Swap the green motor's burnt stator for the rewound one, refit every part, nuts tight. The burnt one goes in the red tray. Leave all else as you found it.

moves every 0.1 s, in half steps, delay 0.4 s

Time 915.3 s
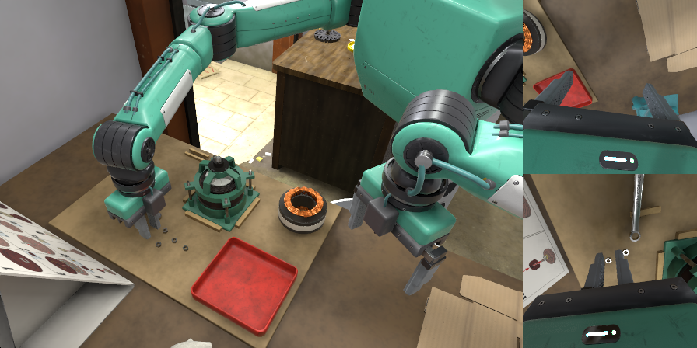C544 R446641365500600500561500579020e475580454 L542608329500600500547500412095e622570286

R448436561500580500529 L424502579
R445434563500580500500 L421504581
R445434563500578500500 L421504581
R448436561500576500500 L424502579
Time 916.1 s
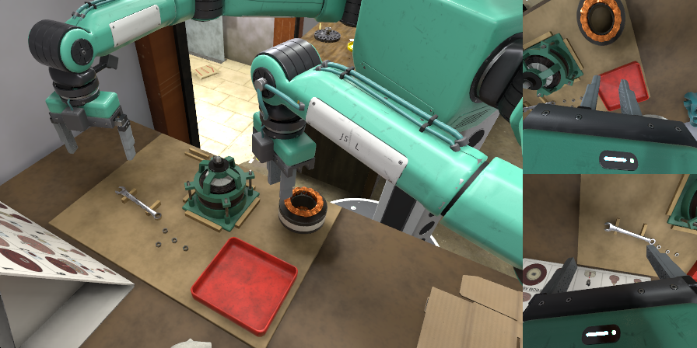C544 R422613391500600499596500471110e469565472 L506610364501600500547499412030e573566301

R502498501 L434502566
L449500551
L472498529e474498530
L493498508e493498508
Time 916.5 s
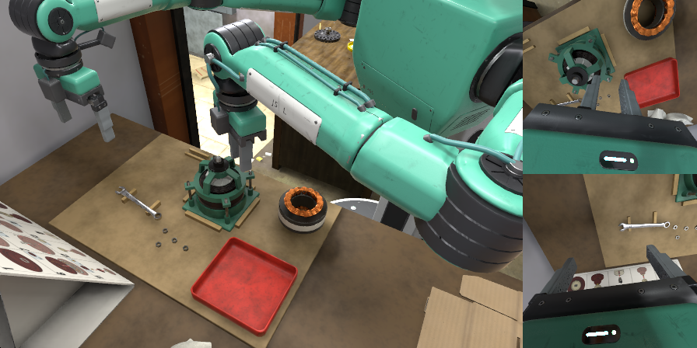C544 R417608396500600500586500449110e469562474 L491611379501600500547499412030e558565311

hold
hold
L502498499499500502500
hold
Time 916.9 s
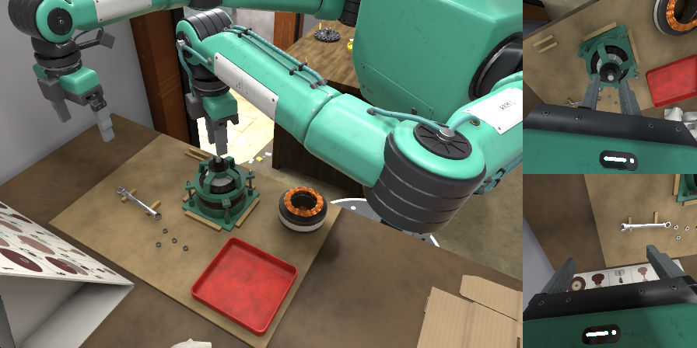C544 R417608396500600500586500450110e469561474 L481611388501600500547500412030e547564323

hold
R504498499
hold
hold
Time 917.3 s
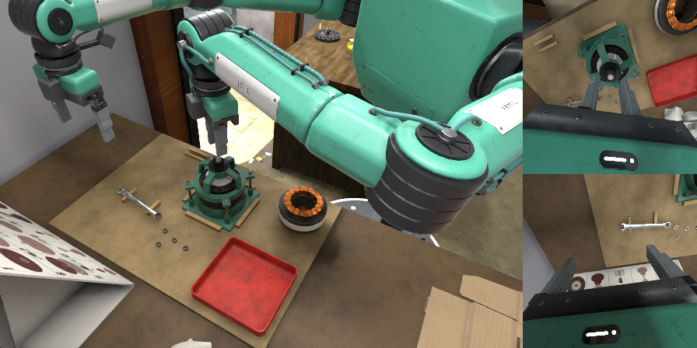C544 R417608396500600500587500450110e470561474 L482611388500600500547500412030e547564323

hold
L501518498
L501536498
L501534498
L502522499
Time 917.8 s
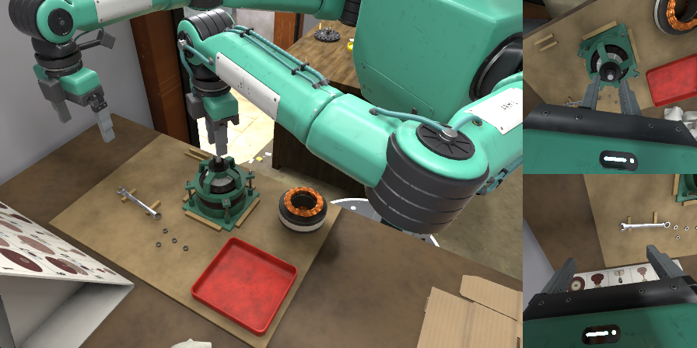C544 R417608396500600500587500450110e470562474 L482611388500600500547500412030e547564323

L502508501
hold
hold
L502500501500500500470
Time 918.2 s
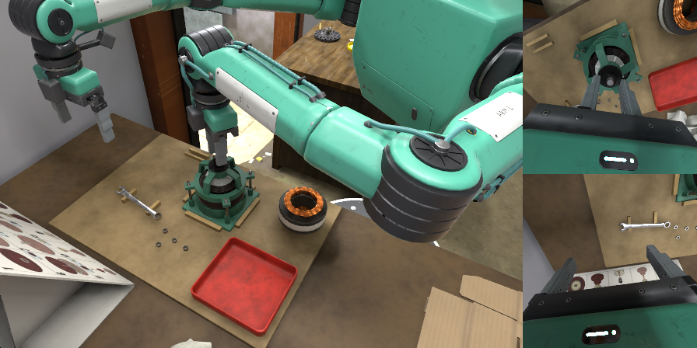C544 R417608396500600500587500450110e470562474 L481618387500600500547500412030e547568322

hold
hold
hold
hold
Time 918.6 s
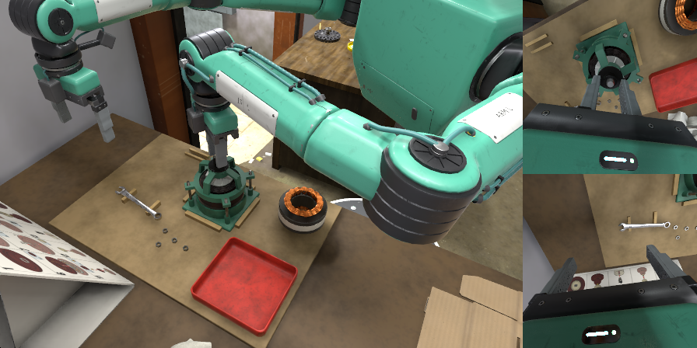C544 R417608396500600500587500450110e470562474 L481618387500600500547500412023e547568322

hold
hold
L504498499
L507498498
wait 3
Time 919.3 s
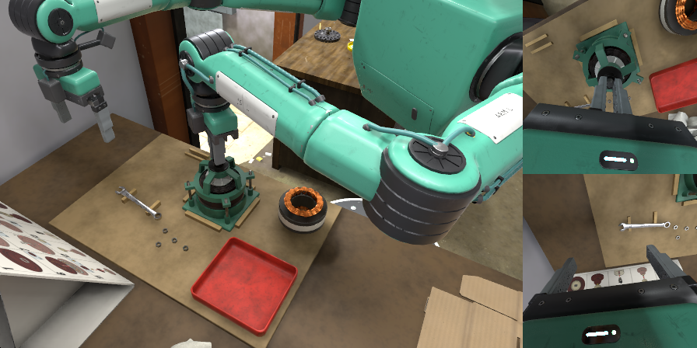C544 R417608396500600500587500450110e470562474 L481618387500600500547500412011e547568322

L504490499
L504480499
L504464499
L502452501e498476506
L502440501e498470508
L502438501e498474508
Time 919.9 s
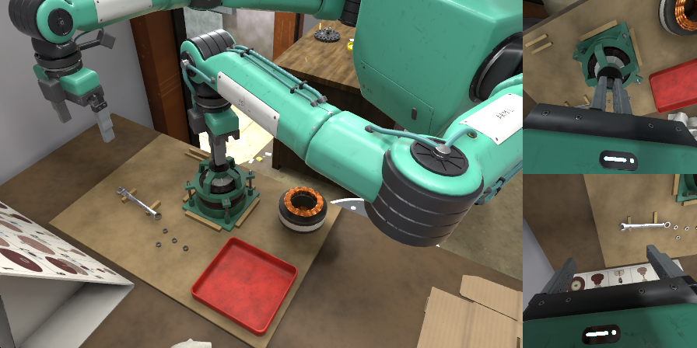C544 R417608396500600500587500450110e469562474 L482618387500600500547500412011e547568322

L502448501e501478504
L502460501e501480504
L502474501e499490504
Le499496502
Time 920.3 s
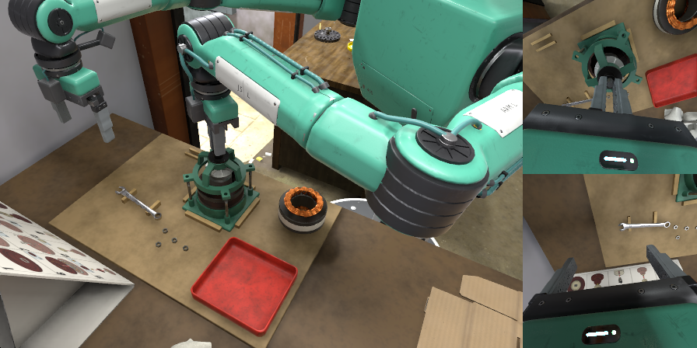C544 R417608396500600500587500450110e469561474 L482609387500600500547500412011e547563323

hold
hold
L502472501
L505454497
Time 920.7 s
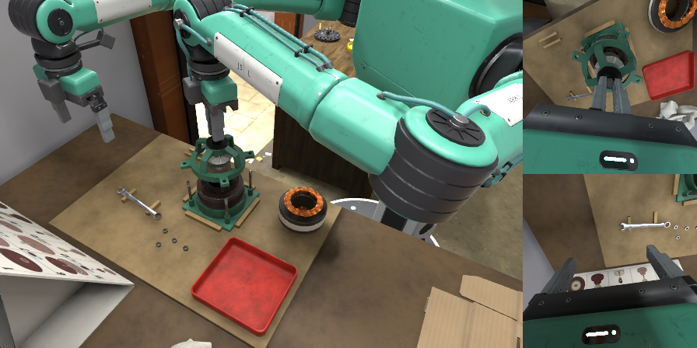C544 R417608396500600500587500450110e470562474 L482603387500600500547500412011e548560323

L519452487
R508498500 L536460471
R530504497 L552466453
R554512493 L564470440
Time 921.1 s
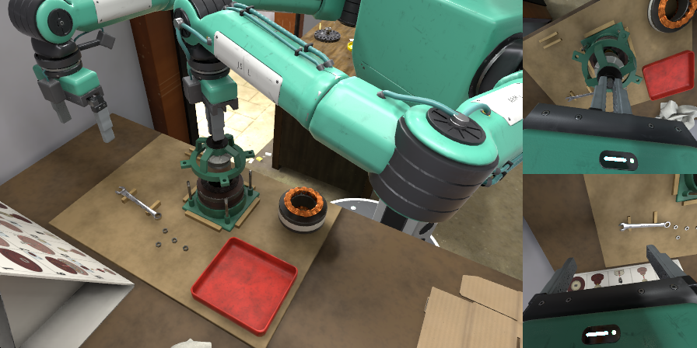C544 R417608396500600500587500450110e470562474 L482600387500600500547500412011e548558323

R576518492 L568474435e563496444
R591522490 L570476436e569496444
R595524491 L569478437e571504446
R595526489 L570480436e573500451
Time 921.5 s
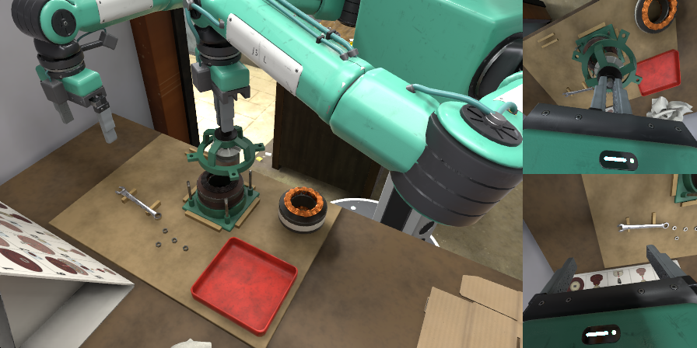C544 R421609396500600500587500450110e469562477 L490593379500600500547500412011e557556314

R597526490 L570482436e584478457
R595524489 L567482437e587480460
R595524491 L569480437500500500500e582498464
R595526491 L567482437e581508466
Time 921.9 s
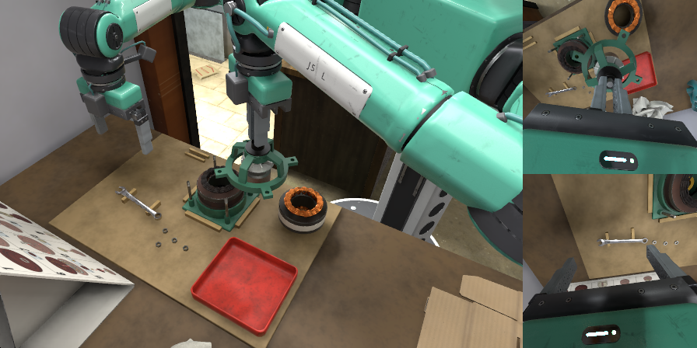C544 R440615393499600500586501450110e467564483 L505590365500600500547500412011e573556302

R595526491 L567482437e582510471
R591524490 L567482439e583516473
R580520493 L569482437e584514479
R562514494 L567484439e582516483
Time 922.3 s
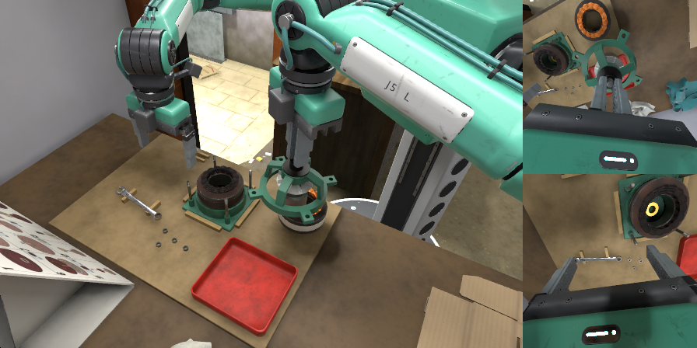C544 R461621390499600500586501450110e467566484 L520587350500600500547500412011e593554293

R534508498 L567484439e583516488
L567484439e582518491
R501498504 L566484441e581520495
L562484446e573518499
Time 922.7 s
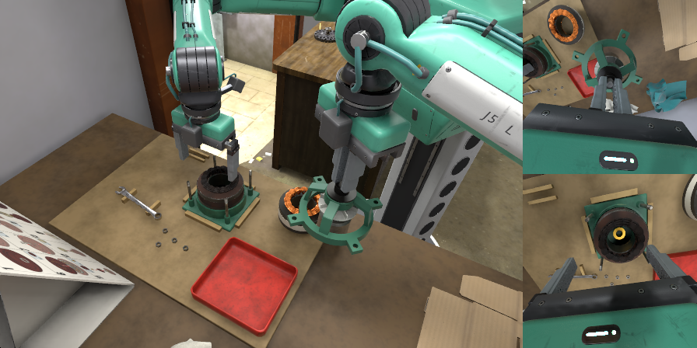C544 R478626388499600500586501450110e467568481 L533586338500600500547500412011e608557289

L551486455e558516501
L537486469e539512501
L519490485e518506501
Le502498501
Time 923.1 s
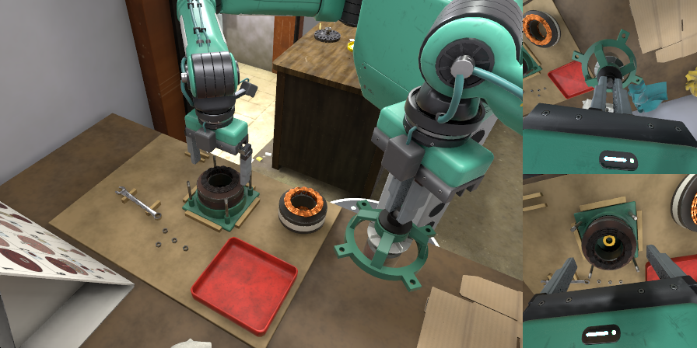C544 R482627387500600500587500450110e467569480 L549584322500600500547500412011e631562287

hold
hold
hold
hold
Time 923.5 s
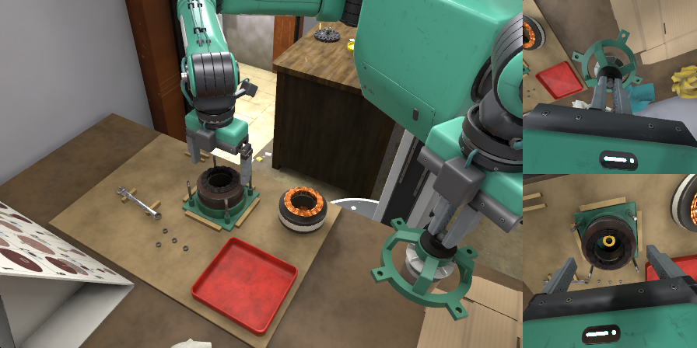C544 R482627387500600500587500450110e467568480 L556583315500600500547500412011e637564288

L500490506
R501496504
hold
L501490504
hold
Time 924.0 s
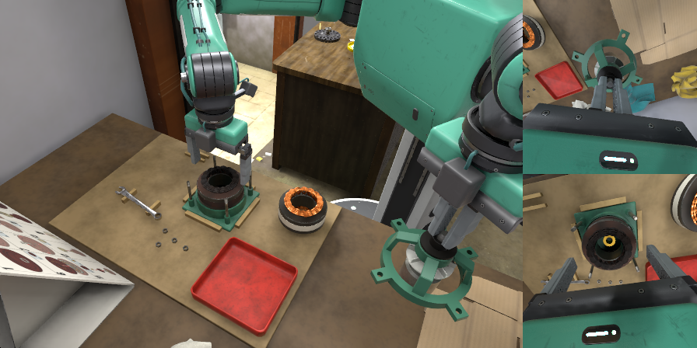C544 R482627387500600500587500450110e467568480 L556583315500600500547500412011e637563288

hold
R501516502
R501534502
R501544504e500522494
R501544504e500520494
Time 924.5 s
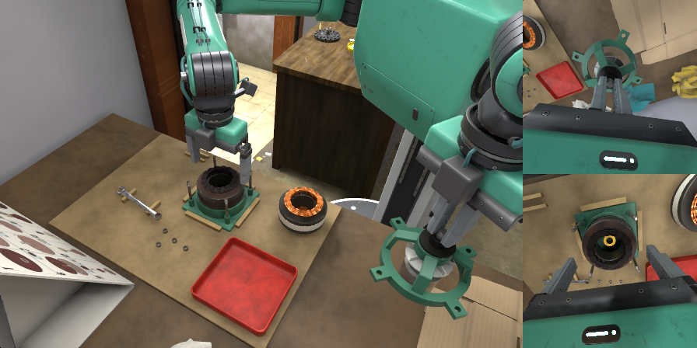C544 R482627387500600500587500450110e467568480 L556583316500600500547500412011e637563288

R501534502e499518496 Le496502499
R501526502e501512498
R501514502e501510496 Le494506498
R501498502
